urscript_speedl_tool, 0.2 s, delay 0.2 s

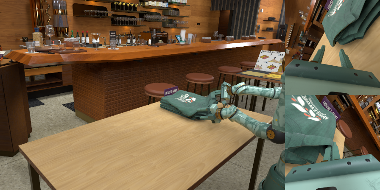R 537 474 1603, -64 37 67, 14 -81 58, 2. L 376 524 1321, -66 30 68, 45 89 4, 46. Base. Camera 597, 1 30 95, 100 -3 0

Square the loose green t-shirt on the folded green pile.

speedl(in_tool([0.055, 0.040, -0.011, 0.06, -0.04, 0.59]), a=5) # right
rq_move(255) # right
speedl(in_tool([0.000, 0.000, 0.000, 0.00, 0.00, 0.00]), a=5) # left
rq_move(147) # left
set_base([0.000, 0.000, 0.00])
